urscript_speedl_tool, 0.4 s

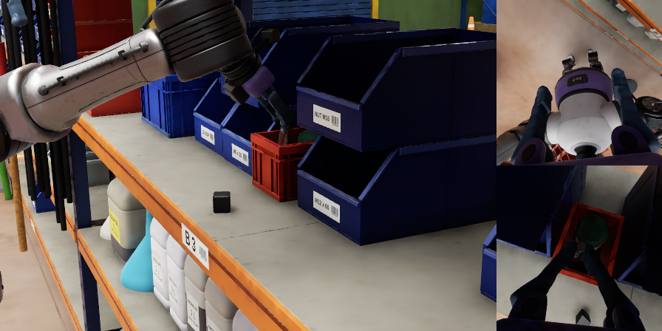R 53 268 1288, 53 73 43, 49 14 -86, 10. L -443 90 1305, 0 100 0, 93 0 -37, 100. Camera 405, -1 27 96, 100 2 0

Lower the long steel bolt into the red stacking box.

speedl(in_tool([-0.055, 0.003, 0.076, 0.00, 0.00, 0.00]), a=5) # right
rq_move(255) # right
speedl(in_tool([0.000, 0.000, 0.000, 0.00, 0.00, 0.00]), a=5) # left
rq_move(0) # left
